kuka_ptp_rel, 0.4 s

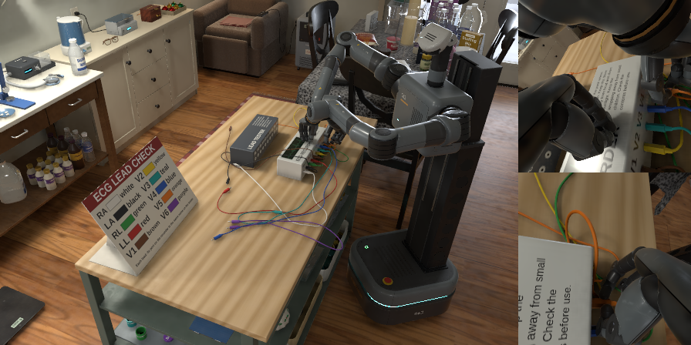R joints 93 86 -110 126 -81 73 31, 360 -226 32, 37 13 -92, -86 -31 -40, 0, tips 15 34 108, 25 54 110, 6 45 63, -14 43 57. L joints 85 28 -77 99 90 -48 -3, 466 -194 100, 0 -1 -100, 0 100 -1, 0, tips 15 -41 122, 24 -51 124, 6 -51 124, -13 -51 121. Torso joints 571. Base. Camera 1094 1442 1129, -20 -80 -57, -97 24 0

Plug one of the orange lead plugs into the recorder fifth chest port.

R: PTP_REL {A1 -0.30, A2 -0.10, A3 0.23, A4 -2.08, A5 0.58, A6 0.34, A7 -2.05}
R: SET_thumb({thumb_x 1.3, thumb_y 7.2, thumb_z -3.8})
R: SET_index({index_x 0.0, index_y -6.6, index_z -5.6})
L: PTP_REL {A1 -0.23, A2 -0.11, A3 -0.11, A4 -0.31, A5 0.02, A6 0.09, A7 -0.34}
